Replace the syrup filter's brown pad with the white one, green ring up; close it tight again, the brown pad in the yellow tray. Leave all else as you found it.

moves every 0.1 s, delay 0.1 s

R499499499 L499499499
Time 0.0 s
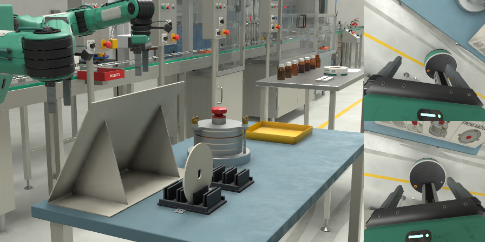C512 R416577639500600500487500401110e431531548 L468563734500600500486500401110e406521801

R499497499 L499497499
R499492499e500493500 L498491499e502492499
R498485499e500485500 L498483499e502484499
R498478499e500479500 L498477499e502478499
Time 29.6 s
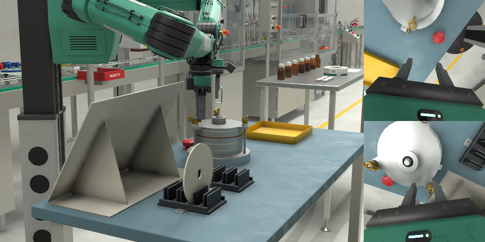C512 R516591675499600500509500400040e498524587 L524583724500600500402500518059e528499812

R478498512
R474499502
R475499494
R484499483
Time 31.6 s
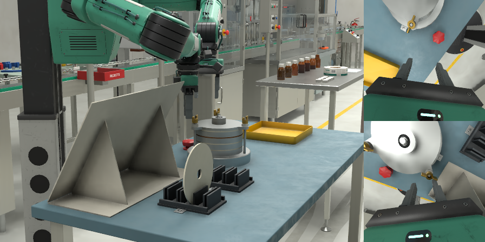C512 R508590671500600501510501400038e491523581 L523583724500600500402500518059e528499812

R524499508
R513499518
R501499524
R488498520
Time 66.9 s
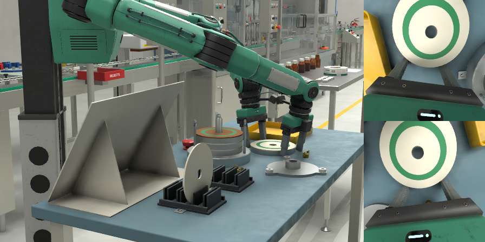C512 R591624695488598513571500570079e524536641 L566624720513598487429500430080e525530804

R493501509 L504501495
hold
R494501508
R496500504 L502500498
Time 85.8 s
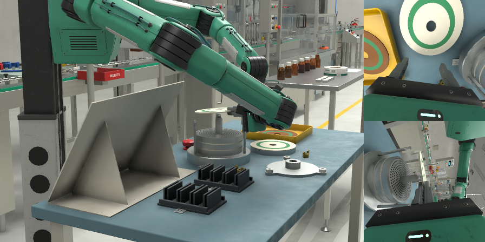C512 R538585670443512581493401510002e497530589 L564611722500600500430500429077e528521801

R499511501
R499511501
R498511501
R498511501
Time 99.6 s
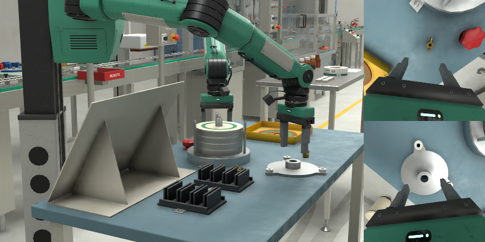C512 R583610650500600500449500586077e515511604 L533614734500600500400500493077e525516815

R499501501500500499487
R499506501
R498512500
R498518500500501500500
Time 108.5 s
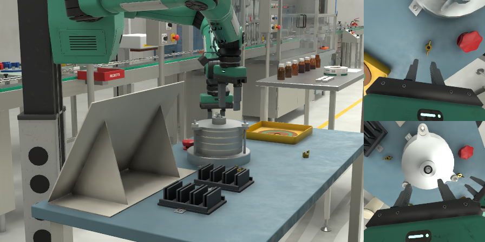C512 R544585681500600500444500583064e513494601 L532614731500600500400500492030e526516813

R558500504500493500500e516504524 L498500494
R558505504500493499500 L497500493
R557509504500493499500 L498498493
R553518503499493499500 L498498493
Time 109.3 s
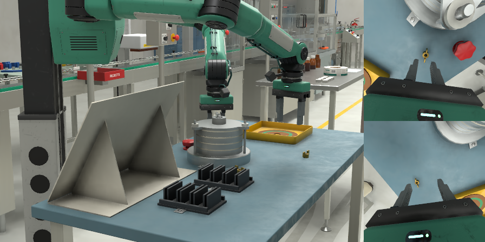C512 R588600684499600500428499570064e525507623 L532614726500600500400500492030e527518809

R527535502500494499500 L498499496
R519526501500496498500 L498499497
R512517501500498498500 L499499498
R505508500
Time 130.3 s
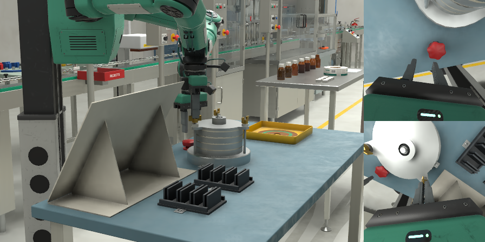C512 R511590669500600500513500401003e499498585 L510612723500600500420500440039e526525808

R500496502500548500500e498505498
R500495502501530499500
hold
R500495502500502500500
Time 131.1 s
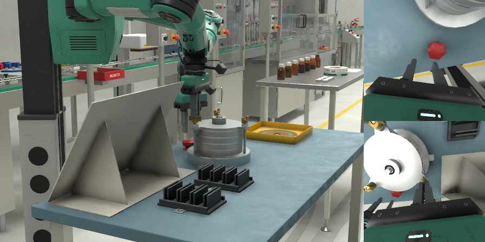C512 R511590669500600500458500409003e498502584 L510612723500600500420500440039e526525808

R499496501500500500500
hold
hold
hold
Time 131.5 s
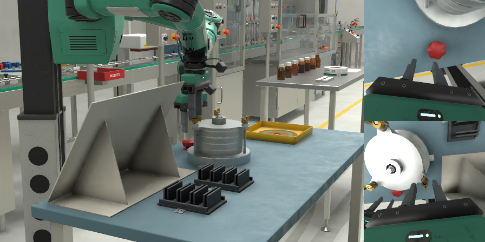C512 R512589669500600500459500409039e498501584 L510612723500600500420500440039e526525808

R499500502
R500501504
R500502507
R493501511
R486500516
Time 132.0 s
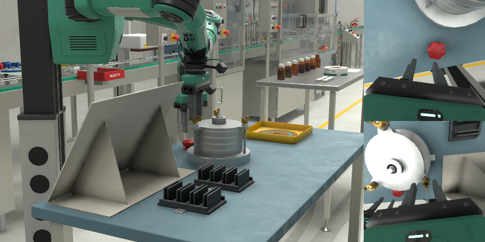C512 R512590671500600500459500409039e499502585 L510612723500600500420500440039e526525808

R493499521
R505499523
R516499515
R522499503
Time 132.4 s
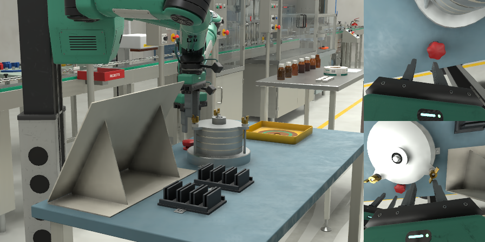C512 R510590678500600499459500409040e506503592 L510612723500600500420500440039e526525808

R521499492e496495495
R518499485e492493490
R506500479
R493500478
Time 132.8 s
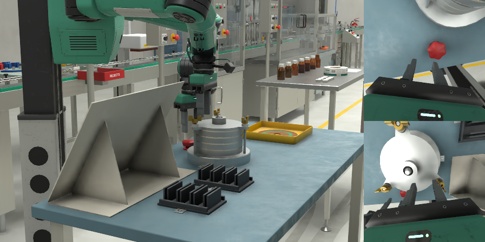C512 R519590676500600500459500409039e505502591 L510612723500600500420500440039e526525808

R482500487
R476500497
R476500507
R478499516
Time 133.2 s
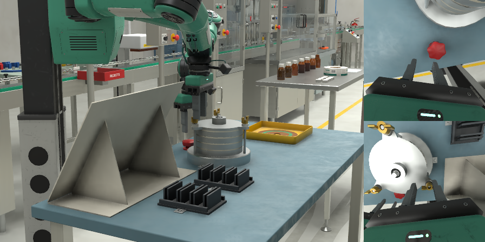C512 R514590671501600500459500409039e499502585 L510612723500600500420500440039e526525808

R491499523
R504499524
R515499515e513498513
R522499504e505495505
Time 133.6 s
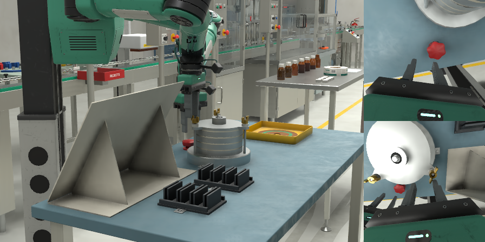C512 R510590679500600499459499409040e507503593 L510612723500600500420500440039e526525808

R523499494e498494497
R519499486
R507500479
R494500478
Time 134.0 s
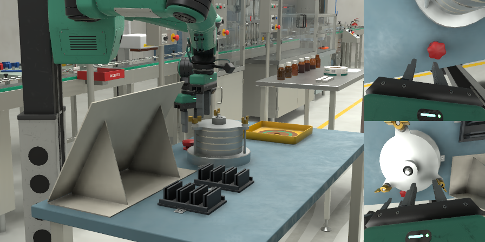C512 R519590677500600500459500409039e505502591 L510612723500600500420500440039e526525808

R483499486
R477499497
R476500507
R478500515
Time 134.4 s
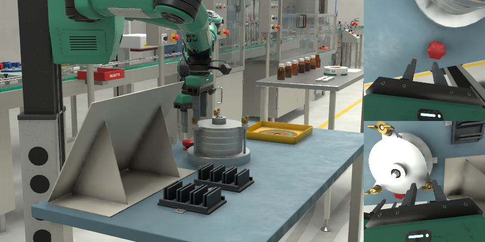C512 R514590671501600500459500409039e500502585 L510612723500600500420500440039e526525808

R489499522
R503499525
R515499516e514499515
R522499505e505494504
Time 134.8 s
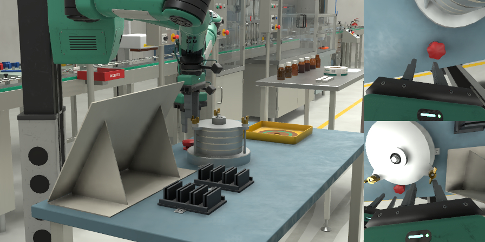C512 R510590679500600499459499409040e507504593 L510612723500600500420500440039e526525808

R522499494
R519499487
R507500480
R495500477
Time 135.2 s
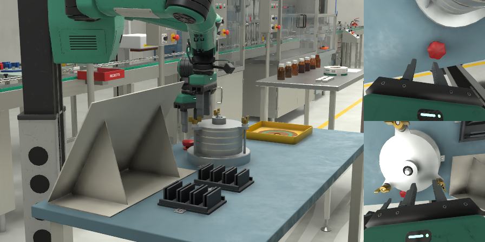C512 R519590676500600500459500409039e504502589 L510612723500600500420500440039e526525808

R484500485
R476499496
R475499507
R478500515
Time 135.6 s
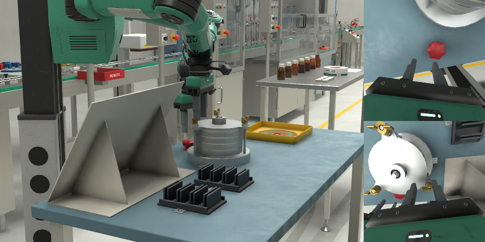C512 R514591670500600500459500409039e499503585 L510612723500600500420500440039e526525808

R489500522e518502517
R503499525e522499522
R515499517
R522499506
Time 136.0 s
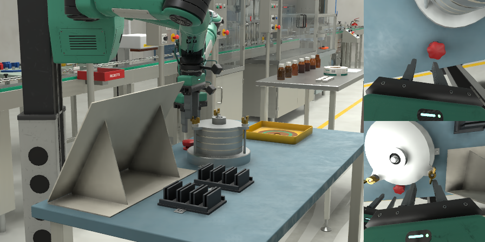C512 R510591678500600499459499409040e506503592 L510612723500600500420500440039e526525808

R522499495
R519499488
R508499481
R495499478
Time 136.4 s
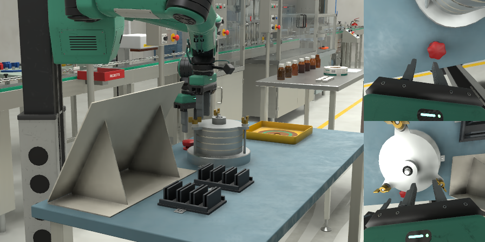C512 R519591676500600500459500409039e504502589 L510612723500600500420500440039e526525808

R484500485
R479500495
R484500500
R489500501
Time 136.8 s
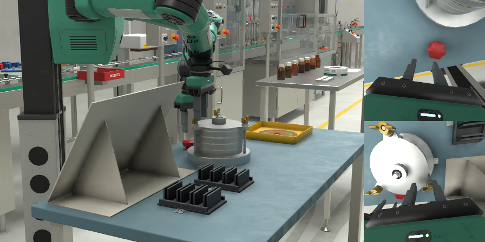C512 R515591671501600500459501409038e500503585 L510612723500600500420500440039e526525809

hold
hold
R494494501 L498499499500500499520
R498488499 L498499497
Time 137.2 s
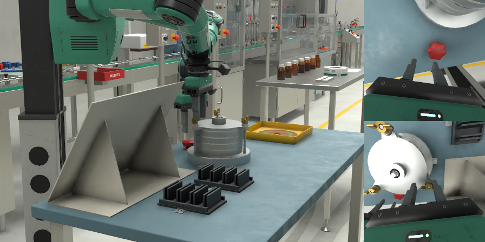C512 R515591670502600500459501409038e499503585 L510612723500600500420500440039e526525808

R505478497e496486497 L497499495
R515470492e492482493 L498499493
R529470482e487483490 L499500492
R537472472e484485489 L499500490
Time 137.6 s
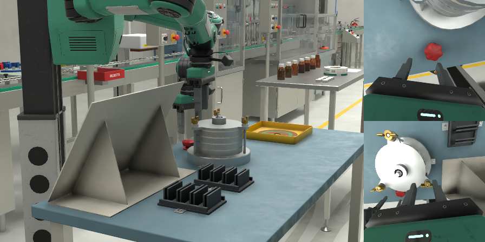C512 R517582668501600500459500409039e496498583 L509612721500600500420500440059e526525806

R526471464e474488482 L498500490
R509468458e464491477 L498499491
R490470459e456496474 L496499492
R477475463e452501474 L496499493
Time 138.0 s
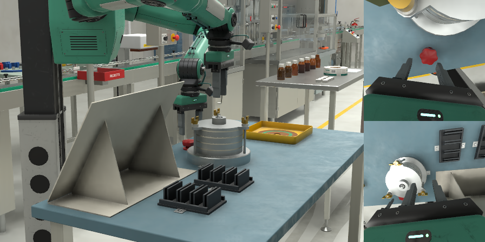C512 R529569653500600500459500409039e484492574 L510612716500600500420500440059e527526801

R477482473e462503482 L498499496
R484489483e475503489 L499499498
R493495493e489502495 L500500500
Re499498500
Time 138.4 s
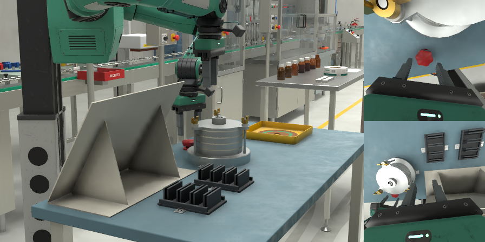C512 R521561639500600500459500409039e466493565 L508612713500600500420501440059e527526799

hold
hold
hold
hold
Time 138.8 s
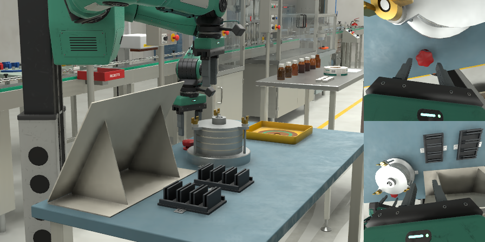C512 R521561639500600500459500409039e466493565 L509612713500600500420500440059e527527799

R498499501 L499500500
hold
L499499500
hold
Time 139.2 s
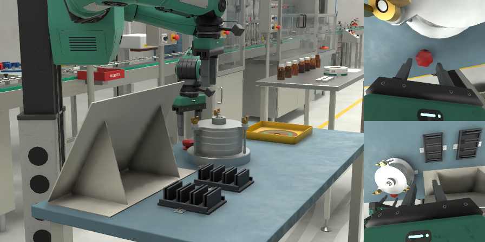C512 R520561639500600500459500409039e466493565 L509612713500600500420500440059e527527798

hold
hold
L499509501500502500500
L499518501500503500500
L499520501500502500500e497510497
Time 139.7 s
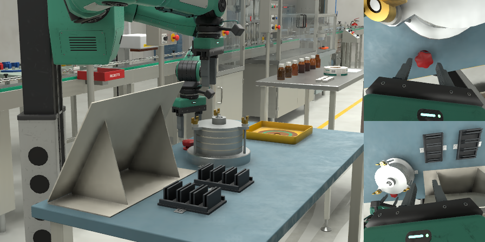C512 R520561639500600500459500409039e466493565 L509615713500600500419500441059e527528798

L500517501e498507497
L499510501499501500500
hold
hold
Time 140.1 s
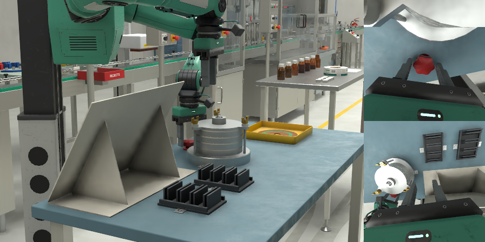C512 R520561639500600500459500409039e466492565 L509621713500600500418500443059e526532797

hold
L499499501
hold
L499499501500500500460
L499499501500500500460
L499499501500500500460
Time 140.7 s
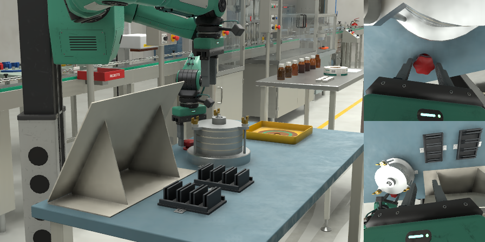C512 R520561639500600500459500409039e466492565 L509621713500600500418500443047e526531797

L499499501500500500490
L499499501500500500490
L499499501500500500490
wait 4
L499489502
L498478506
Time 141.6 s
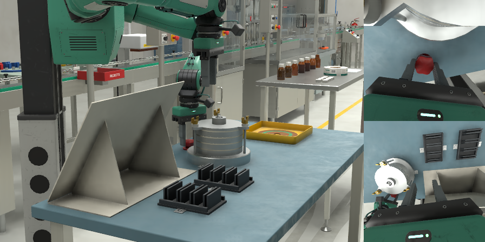C512 R520561639500600500459500409039e466492565 L509621713500600500418500443042e526531797

L494467517
R498499501 L491459528500502500500e502470528
L490454535
L491452535501502500500
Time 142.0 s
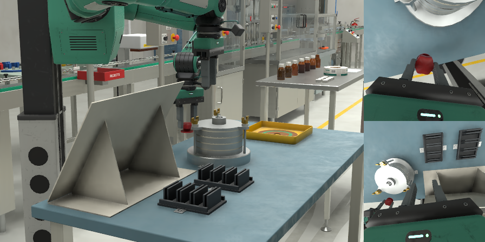C512 R520561639500600500459500409039e466492565 L506605722500600499417500444042e527522805

L497455519
L506460498
L517470474500499500500e508480480
L525478455500497500500
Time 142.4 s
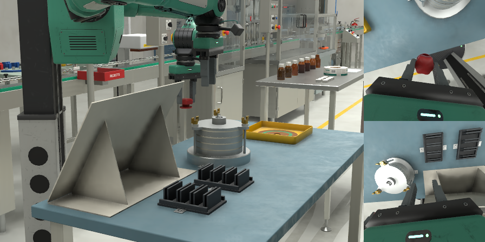C512 R520561639500600500459500409039e465492565 L507587726500600500416500445042e527509814

L528483446500496500500
L529484444500497500500
L528485444499497499500
L528486445499497499500e502496449
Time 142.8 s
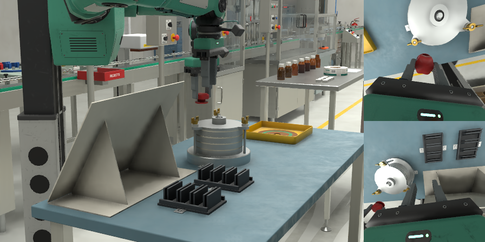C512 R520561639500600500459500409039e465493565 L520579702499600501419500441042e531506795

L529492452499496499500e499499453
Re501501500 L530498462499496499500e498503464
L526505479499495499500
L520507493499495499500
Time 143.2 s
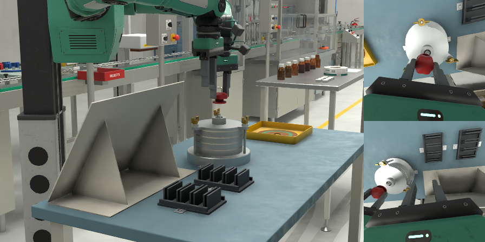C512 R520562639500600500459500409039e466492565 L533577682499600500423500436042e531505775

L511504500
hold
hold
hold
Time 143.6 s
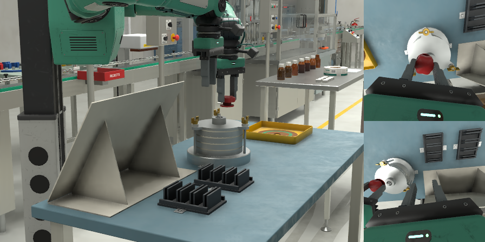C512 R520561639500600500459500409039e466493565 L537579681500600499425500434042e531507773

L492502500
L486506500
L485508500
L487509500
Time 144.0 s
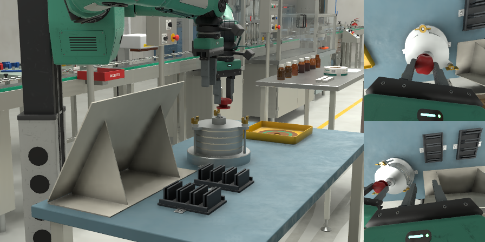C512 R520561639500600500459500409039e465493565 L534581681500600500425500434042e531508773

L491509500
L496508501
L499506501
L500505501500504500500
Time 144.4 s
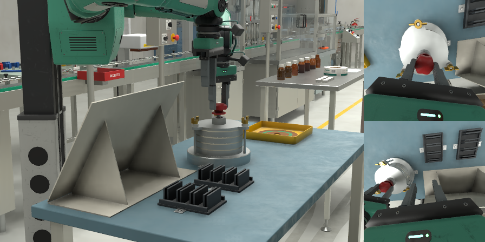C512 R520561639500600500459500409039e465493565 L531585680500600500425500434042e530511772

L499503501500524500500e500497496
R499499501 L499501501500545499500
L499500501500555499500
L499499501500557499500
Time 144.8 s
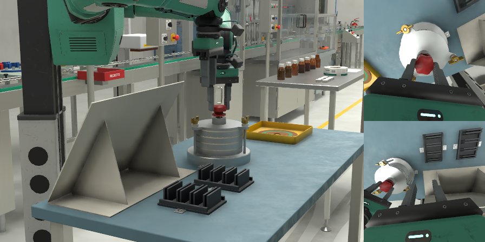C512 R520561639500600500459500409039e465493565 L531586680500600500401500485042e531510771

L499498501500557499500e500494498
L499496501500553499500
L499496501500533499500
hold
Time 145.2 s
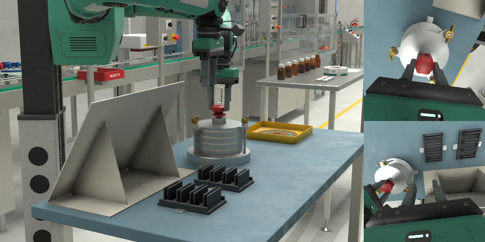C512 R520561639500600500459500409039e465493565 L531586680500600500414500552042e531509771

hold
hold
L499495501500500499517
hold
hold
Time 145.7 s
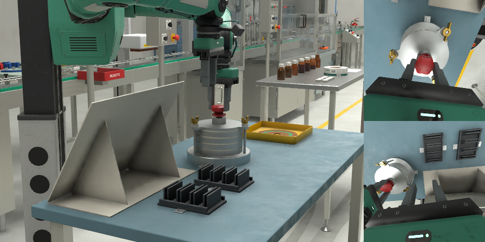C512 R520561639500600500459500409039e465493565 L531586680500600500416500555046e531509771

L499500502
hold
hold
L497500502
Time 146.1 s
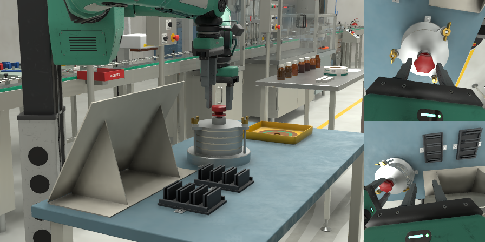C512 R520561639500600500459500409039e465493565 L531585680500600500416500555059e531508771

L494501504
L489502499
L485501490
L480500489
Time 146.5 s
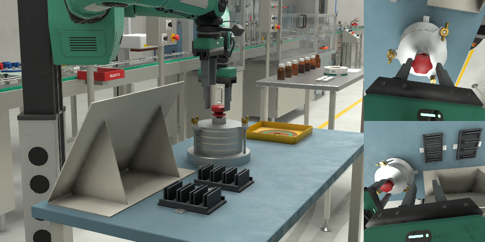C512 R520561639500600500459500409039e465493565 L529585681500600500416500555059e531509771

L473499496
L472499509
L476499520e502497513
L487499525e503495519
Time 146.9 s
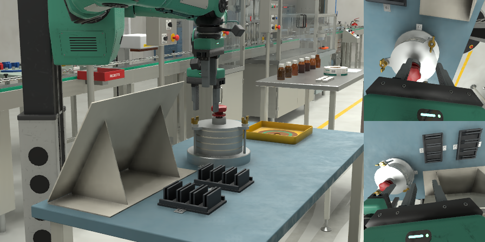C512 R520561638500600500459500409039e465493565 L519586678501600500416501555059e530509768

L499500526
L510500526
L516500523
L520500516
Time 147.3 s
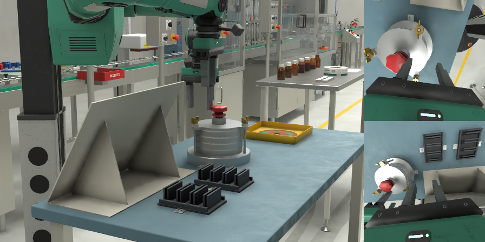C512 R520561639500600500459500409039e466493565 L518586689501600500416501555059e531507778

L524499506
L525499494500500500500
L522499484
L513500478e498501478
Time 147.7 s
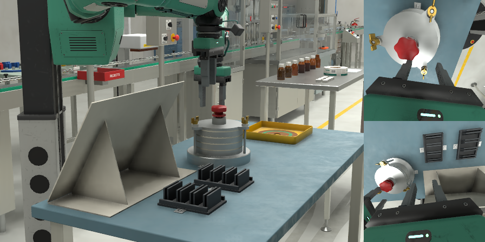C512 R520561639500600500459500409039e465493565 L529586691500600500416500555059e531508780

Re501499500 L500500474e497502474
L489499475e497503474
L483499478e497504476
L479499485e498500484
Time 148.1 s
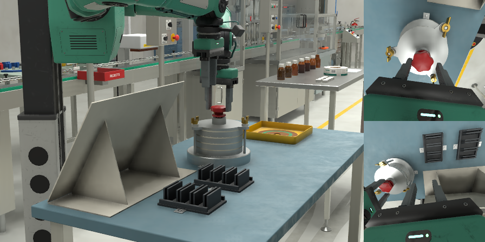C512 R520561639500600500459500409039e465493565 L530586682500600500416500555059e531509772

Re501500500 L474500496e499501492
L472499507
L474499517
L483499524
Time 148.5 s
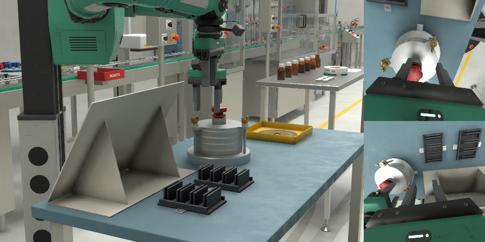C512 R520561638500600500459500409039e466493565 L520586678500600500417500555060e530508768

L496499527
L507500527
L514500525
L519500518
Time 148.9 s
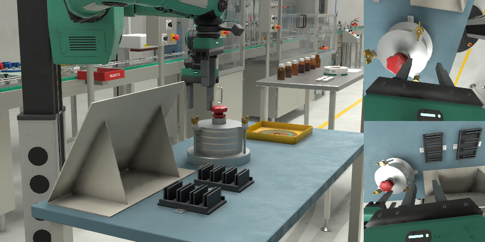C512 R520561639500600500459500409039e466493565 L517586688500600500417500555059e531508777

L523499509
L525499498e500498498
L524499487
L516499479
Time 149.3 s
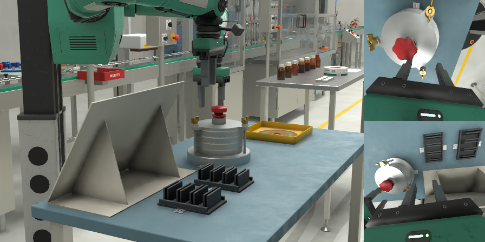C512 R520561639500600500459500409039e465493565 L527586693500600500416500555059e531507782

L504499475
L492499475
L485499477
L479499483
